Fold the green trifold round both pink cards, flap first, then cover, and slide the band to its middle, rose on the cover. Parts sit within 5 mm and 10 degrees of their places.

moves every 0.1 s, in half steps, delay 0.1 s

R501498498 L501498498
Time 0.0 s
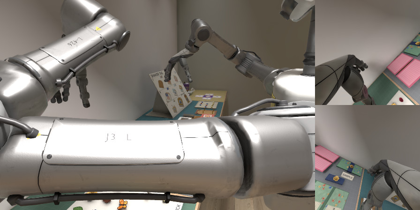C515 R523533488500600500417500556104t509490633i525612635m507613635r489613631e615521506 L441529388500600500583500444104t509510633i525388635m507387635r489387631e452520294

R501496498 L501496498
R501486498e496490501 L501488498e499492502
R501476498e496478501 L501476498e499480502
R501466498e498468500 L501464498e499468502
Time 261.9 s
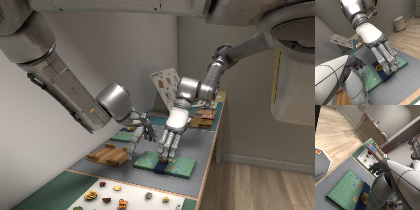C515 R513585414479597509463500407104t508480628i525623629m506623630r489623626e583510499 L485579405501600503458503409104t508520627i525378629m506377630r488377625e450474323

R548506470514500534500 L493486461
R548506470514500534500 L498494482
R550506470514500534500
R550506470514500534500
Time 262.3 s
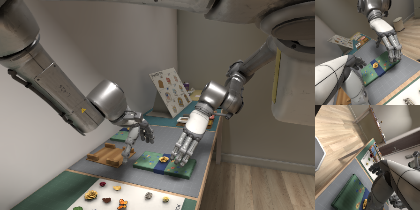C515 R522585408456588518462500407104t508480628i525623629m506623630r489623626e599529495 L483576398501600503458503409104t508520627i525378629m506377630r488377625e450471313

R548506470514500534500
R548506468514500534500
R548506468514500534500e589554450
R548508470515498536500e591542448
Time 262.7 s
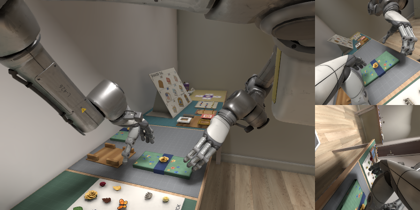C515 R531585402436573525462499407104t508480628i525623629m506623630r489623626e618545485 L483576398501600502458502409104t508520627i525378629m506377630r488377625e450471313

R547508471514498534500
R539508474513500528500
R530506481509500521500
R516504488505500511500
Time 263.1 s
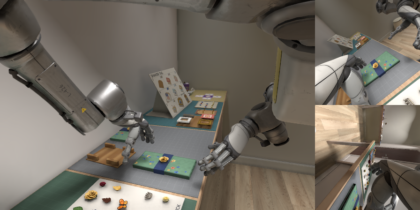C515 R540586398422555531462499407104t508480628i525623629m506623630r489623626e637553475 L483576398501600502458502409104t508520627i525378629m506377630r488377625e449471313

hold
hold
R502500500
hold
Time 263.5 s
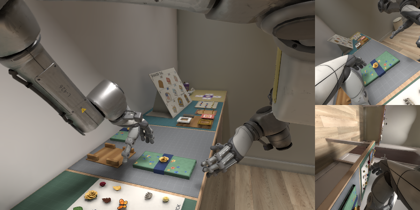C515 R540586397421552532462499407104t508480628i525623629m506623630r489623626e641554472 L483577399501600502458502409104t508520627i525378629m506377630r488377625e450471313

hold
hold
hold
hold
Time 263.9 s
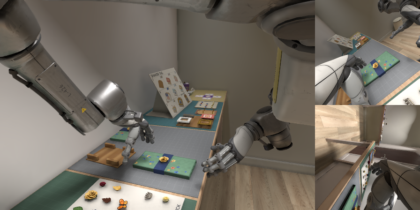C515 R541586397421552532462499407104t508480628i525623629m506623630r489623626e641554472 L483576398501600502458502409104t508520627i525378629m506377630r488377625e450471313

hold
hold
hold
hold
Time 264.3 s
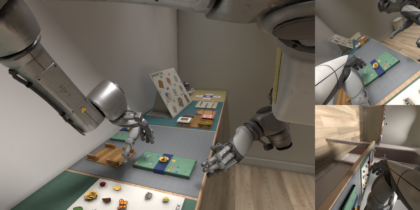C515 R541586397421552532462499407104t508480628i525623629m506623630r489623626e641554472 L483577398501600502458502409104t508520627i525378629m506377630r488377625e450471313

hold
hold
hold
hold
